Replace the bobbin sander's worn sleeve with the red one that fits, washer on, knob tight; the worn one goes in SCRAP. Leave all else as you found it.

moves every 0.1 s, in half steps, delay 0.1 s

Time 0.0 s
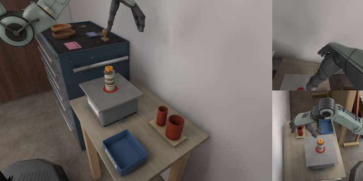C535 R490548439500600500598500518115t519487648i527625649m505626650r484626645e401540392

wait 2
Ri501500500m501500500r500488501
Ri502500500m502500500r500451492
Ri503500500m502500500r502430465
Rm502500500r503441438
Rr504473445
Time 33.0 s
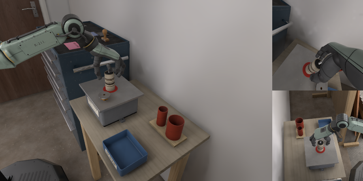C535 R473596418500600500591500542069t519512649i531600650m508600650r487548579e369557369

hold
Rt500504500i500497500m500496500
Rt500507500i500493500m500493500
Rt500510500i500490500m500490500
Rt500511500i500489500m500489500
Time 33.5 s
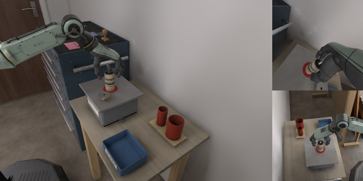C535 R473596418500600500591500542062t519515649i531597650m508596650r487548579e369557369

Rt500510500i500489500m500489500
Rt500510500i500489500m500489500
Rt500509500i500494500m500498500
Rt500501499i499498499m500497498
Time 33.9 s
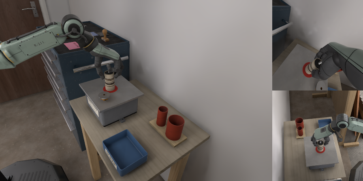C535 R473596418500600500591500542038t519527649i531584651m508585651r487548579e369557369

Rt501507498i499496498m500495497r500501498
Rt502513497i499492498m500491497r500500496
Rt502514497m500491497
Rt501515497i499491498m500490497r500500497
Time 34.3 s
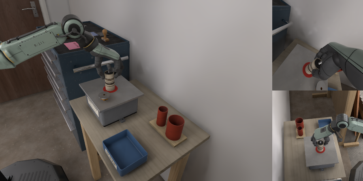C535 R473596418500600500591500542036t519528648i531583650m508584650r487549577e369557369

Rr500500497
Ri498491498r500500497
Rt502515497r500501497
R498494499r500501497
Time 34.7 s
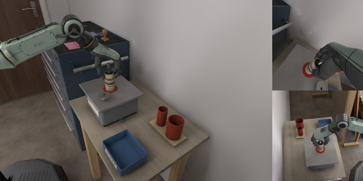C535 R473596418500600500591500542035t519528648i531582650m508584650r487548573e369557369

R498486499
R498472499r500501497
R498456499
R498436499
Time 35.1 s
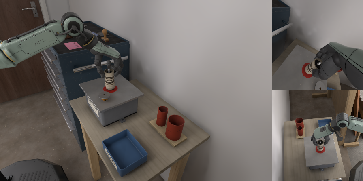C535 R473593418500600500591500542035t519529648i531583650m508584650r487550570e370557369

R498416499r500502498
R500412500
R501418498
R504434488
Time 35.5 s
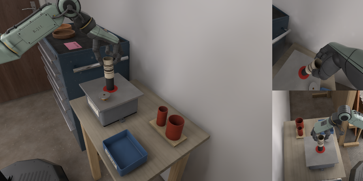C535 R473577418501600500591499542035t520528649i531582650m508583650r487552567e375556371

R509452473
R516470450
R524484427
R528494409
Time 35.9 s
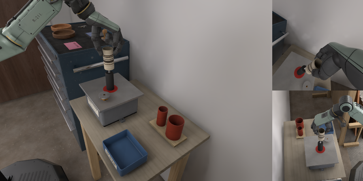C535 R474565412500600500591500542035t520528649i531582650m508583650r487552567e380554371

R530498401
R531500399499508502500
R531500399497518501500
R531500399498524499500
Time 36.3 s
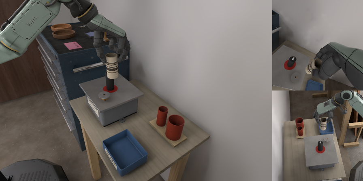C535 R481565390499600501592500540035t520528649i531582650m508583650r487552567e384554365

R531500399498526499500
R528508404498524499500
R526520414498522499500
R523540424498522499500
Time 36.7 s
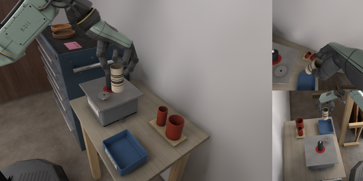C535 R488565368500600501597500523035t520528649i531582650m508583650r487552567e386553359

R519562436498524499500
R514582451498526499500
R512596463498526499500
R508602475498526499500t500515496i499491498
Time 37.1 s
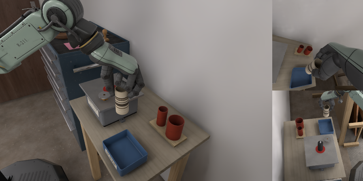C535 R492578353499600501600501505035t520528649i531582650m508583650r487552567e384554357

R504606484498526499500
R503602490499522497500
R502592496499518497500
R500578500498512499500
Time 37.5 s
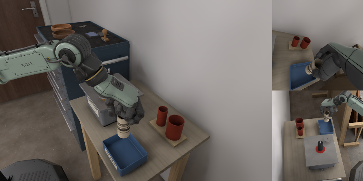C535 R494601349499600501599501486035t519528648i531582650m508583650r487552567e379555358

R499558502
R499534502
hold
R499502502
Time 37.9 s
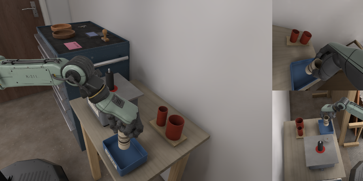C535 R494614348499600500598501481035t519528648i531582650m508583650r487552567e378555358

hold
hold
hold
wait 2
R500504500t502516497i499493498m499492498
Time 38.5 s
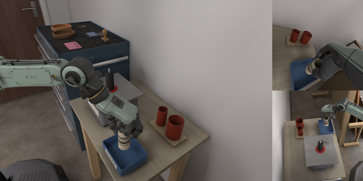C535 R494614348500600500598500481035t519528648i531582650m508583650r487552567e378556358

R500518500e500518500
R500532500e498536499
R500540500e498544499
R502538501e500542500
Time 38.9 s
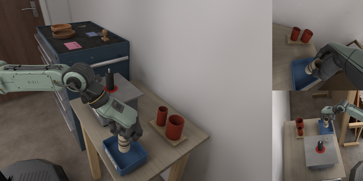C535 R494619348500600500598500481035t519528648i531582650m508583650r487552567e378559358

R500526500e500530500
hold
R500500500
hold
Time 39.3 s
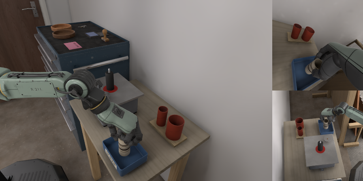C535 R494624348500600500598500481035t519528648i531582650m508583650r487552567e378566358

hold
hold
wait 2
R500508500
R500516500
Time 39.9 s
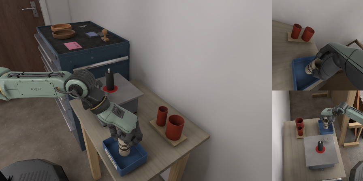C535 R494624348500600500598500481035t519528648i531582650m508583650r487552567e378566358

R499518502
R500514500
hold
hold
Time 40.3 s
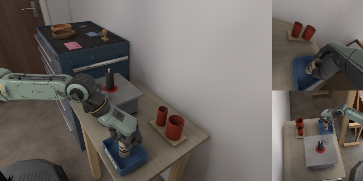C535 R494628348499600500598500481035t519528648i531582650m508583650r487552567e378565358

hold
R500502500t501508499i500496499m500496499
R499504502t501500500i500499500m500499500
Rt500499500i500501500m500501500
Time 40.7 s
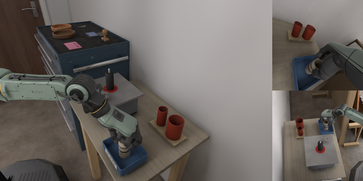C535 R494628348500600500598500481036t519527649i531582650m508583650r487552567e378565358

R500502500
Rt499500500i500501500m500501500
R500496500i500502500m500501500
R500478500t500496500i500506500m500506500r500500501
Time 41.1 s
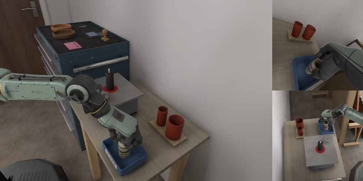C535 R494628349500600500598500481040t519525649i531584650m508585650r487552567e378565358

R500458500t501492500i500509500m500510500r500498505
R502450501t501489500i500511500m500511500r500498506
R506452505t501489500i500511500m500510499r500499506
R518462518500498500500t500489500i499511500m500510499r500499507
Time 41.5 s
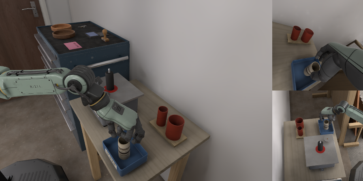C535 R494619349500600500598500481059t519516649i531594650m508595650r487550572e378566358

R531476532500496500500t500489500i499511500m501510500r500499506
R545488543500494500500t500493500i500508500m501508500r500498505
R557496556500490500500r500499502
R564500564500486500500m500502500
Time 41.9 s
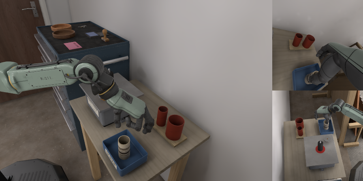C535 R502614357500600500599500485083t519505649i531607650m508607650r487548579e384564360

R569500567500486500500
R569498567503486499500
R569498567501486498500
R568500566501488498500
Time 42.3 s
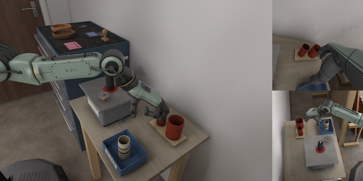C535 R517614371499600500600501496084t519504649i531607650m508608650r487548579e399557363

R565500567501488498500
R558502559501490498500
R548502547501494498500
R535506533
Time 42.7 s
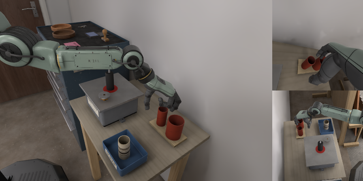C535 R531615385499600500600501504084t519504649i531607650m508608650r487548579e415546368

R521510520
R509508509
hold
hold
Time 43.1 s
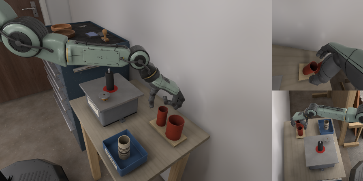C535 R535616389500600500600500504084t519504649i531607650m508608650r487548579e422540371

hold
hold
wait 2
R500512500t500504500i500497500m500497500
R500526500t500507500i500493500m500493500
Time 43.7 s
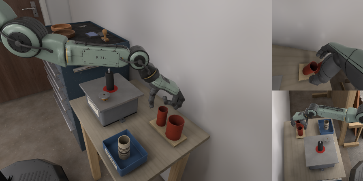C535 R535616389500600500600500504084t519504649i531607650m508608650r487548579e422540371

R499532502t500510500i500490500m500490500
R501532503t500511500i500489500m500489500
R501528503t500511500i500489500m500489500
R500522500t500510500i500489500m500489500
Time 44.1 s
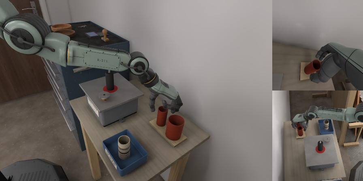C535 R535623389500600500600500504064t519514649i531597650m508598650r487548579e424537372

R500512500t500509500i500489500m500489500
Rt500509500i500489500m500489500
Rt500509500i500495500m500493500
Rt500499500i500499500m500499500
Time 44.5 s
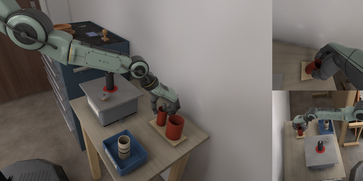C535 R535626389500600500600500504039t519525649i531584650m508584650r487548579e427535372

Rt501505498i499497499m500498498r500500499
Rt501512497i499494498m499494497r500500496
Rt501517496i499492498m499493497
Rr500500496
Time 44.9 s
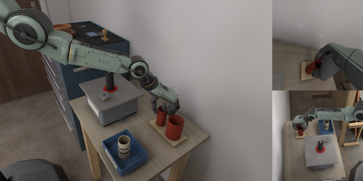C535 R535626389500600500600500504037t520526648i531582650m508583649r487548577e427535372

Rt501516497i499492498m500492498r500500497
Rr500500497
Rr500501497
Rr500501497
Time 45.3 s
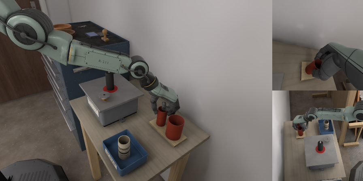C535 R535626389500600500600500504036t519527648i531582650m508582649r487548573e427535372

hold
Rr500501497
hold
R500490500e500488500
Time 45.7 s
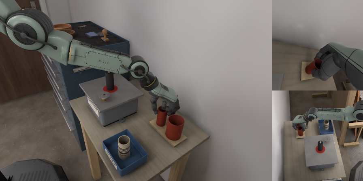C535 R535626389500600500600500504036t519527648i531582650m508582650r487550569e427535372

R500472500r500502498e500472500
R500460500e500460500
R498458499e500458500
R498466499e500462500
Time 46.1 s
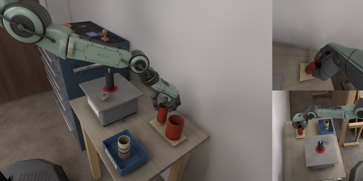C535 R535619389500600500600500504036t519527648i531582650m508582650r487552567e427530372

R500482500e502478501
R500496500
hold
hold
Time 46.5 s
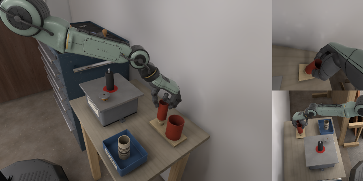C535 R535616389500600500600500504036t519527648i531582650m508582650r487552567e427525372

hold
R500480500500496500500
R500460500500494500500
R500440500500492500500
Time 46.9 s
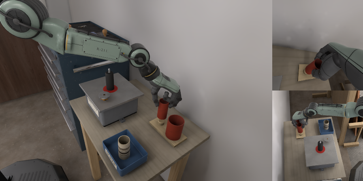C535 R535613389500600500600500506036t519527648i531582650m508582650r487552567e425526372

R497424501500490500500
R497408501500490500500
R494400504501488503500
R483400507501486503500
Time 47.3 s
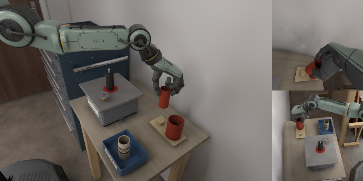C535 R534595390501600500599499513036t519527648i531582650m508582650r487552567e420532370

R472404511499486502500
R457412518499488502500
R443422527500488500500
R429438533502486501500
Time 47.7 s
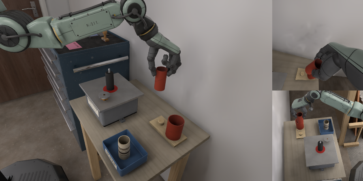C535 R527575393501600500597499523036t519527648i531582650m508582650r487552567e416536370

R420452538501486503500
R414468541500486504500
R409480541500488504500
R407492542499488502500
